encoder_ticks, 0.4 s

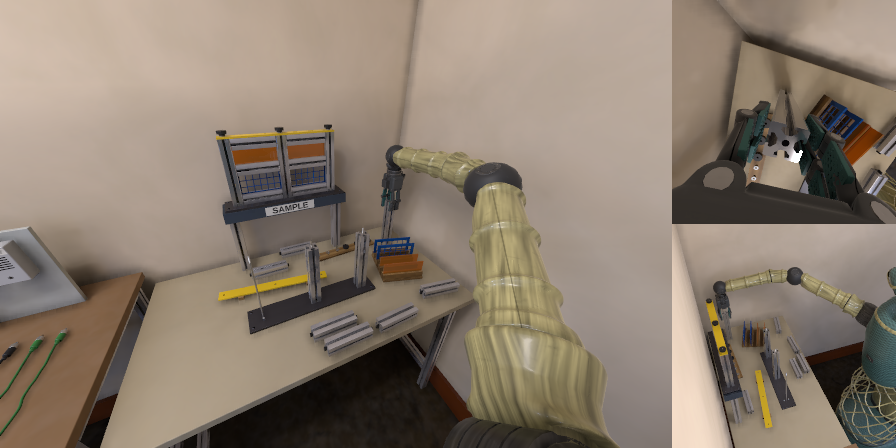R joints 119 53 42 49 118 84 -96, 831 -771 220, 0 0 -100, -99 12 0, 47. Torso joints 555. Base. Head -31 30. Camera 128 -51 678, 74 -44 -50, -51 -86 0
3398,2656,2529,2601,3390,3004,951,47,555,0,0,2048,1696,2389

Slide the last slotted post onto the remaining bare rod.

3394,2656,2530,2596,3392,3003,947,27,555,0,0,2048,1696,2389
